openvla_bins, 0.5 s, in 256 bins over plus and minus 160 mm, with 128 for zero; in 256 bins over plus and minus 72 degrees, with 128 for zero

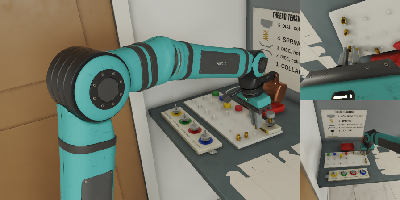R 361 78 989, 28 84 47, -34 -37 86, 12. Camera 600, -14 -89 -43

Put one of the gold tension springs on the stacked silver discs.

62 100 172 128 128 128 19
